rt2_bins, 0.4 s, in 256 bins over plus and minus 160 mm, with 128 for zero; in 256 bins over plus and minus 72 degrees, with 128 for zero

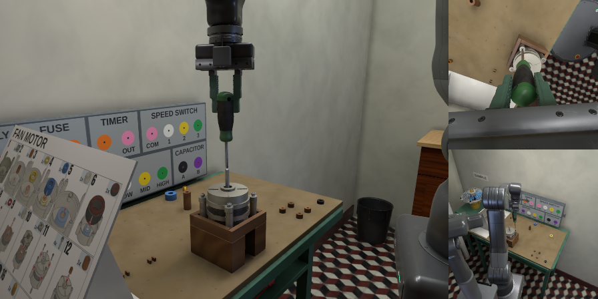R 512 27 312, -3 5 -100, -97 -25 2, 32. Base. Camera 243 608 381, 41 -88 -24, -91 -42 -1

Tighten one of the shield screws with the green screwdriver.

0 127 127 128 128 127 50 200 128 128 128
